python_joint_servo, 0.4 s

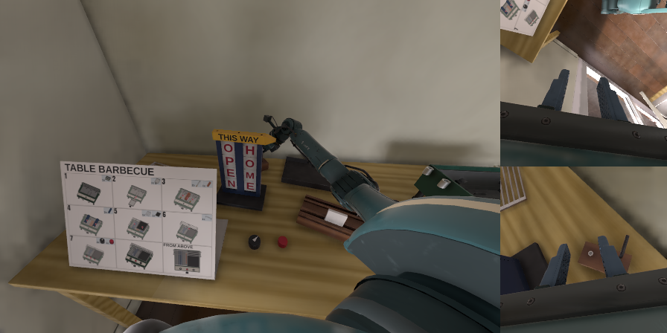R joints 50 41 -23 59 -109 63 -36, 674 -392 893, 64 34 -68, 47 -88 0, 41. L joints 159 58 -116 106 -47 113 129, 310 288 1213, 1 0 -100, -98 18 -1, 40. Torso joints 348. Base. Head -29 37. Camera 105 -43 1291, 70 -39 -60, -49 -87 0
right.servo_j([0.875, 0.710, -0.399, 1.034, -1.909, 1.105, -0.633])
right.gripper.move(0.041)
left.servo_j([2.783, 1.011, -2.024, 1.854, -0.816, 1.978, 2.250])
left.gripper.move(0.040)
torso.move(0.348)
base.move(0.000, 0.000, 0.000)
head.move(-0.513, 0.638)

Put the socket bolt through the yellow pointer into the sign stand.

right.servo_j([0.861, 0.670, -0.377, 0.979, -1.928, 1.078, -0.682])
right.gripper.move(0.023)
left.servo_j([2.782, 1.013, -2.025, 1.857, -0.818, 1.975, 2.250])
torso.move(0.349)
head.move(-0.512, 0.637)
